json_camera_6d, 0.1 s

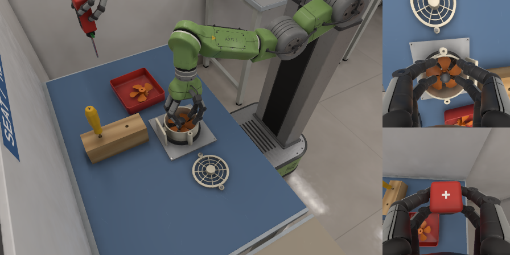R -335 -360 851, -59 74 32, -55 -66 51, 35, tips 18 -26 145, 18 25 146, -18 25 146, -18 -26 146. L -20 -26 852, -3 77 64, -92 22 -32, 35, tips 19 26 146, 18 -25 146, -18 -25 146, -18 25 146. Base. Camera 747, 1 -62 -79
{"right": {"position": [-0.335, -0.360, 0.851], "rotation": [-0.588, -0.127, -0.799, -0.549, -0.663, 0.509], "gripper": 0.035, "thumb": [0.018, -0.026, 0.145], "index": [0.018, 0.025, 0.146], "middle": [-0.018, 0.025, 0.146], "ring": [-0.018, -0.026, 0.146]}, "left": {"position": [-0.020, -0.026, 0.852], "rotation": [0.386, 0.598, -0.702, -0.922, 0.221, -0.318], "gripper": 0.035, "thumb": [0.019, 0.026, 0.146], "index": [0.018, -0.025, 0.146], "middle": [-0.018, -0.025, 0.146], "ring": [-0.018, 0.025, 0.146]}, "base": [0.000, 0.000, 0.000]}

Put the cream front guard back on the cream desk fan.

{"right": {"position": [-0.334, -0.361, 0.851], "rotation": [-0.587, -0.127, -0.799, -0.549, -0.663, 0.509], "gripper": 0.020, "thumb": [0.018, 0.004, 0.131], "index": [0.020, -0.017, 0.124], "middle": [-0.016, -0.017, 0.124], "ring": [-0.016, 0.015, 0.126]}, "left": {"position": [-0.005, -0.020, 0.841], "rotation": [0.728, 0.474, -0.495, -0.680, 0.414, -0.605], "gripper": 0.035, "thumb": [0.019, 0.026, 0.146], "index": [0.018, -0.026, 0.146], "middle": [-0.018, -0.025, 0.146], "ring": [-0.018, 0.025, 0.147]}, "base": [0.000, 0.000, 0.000]}
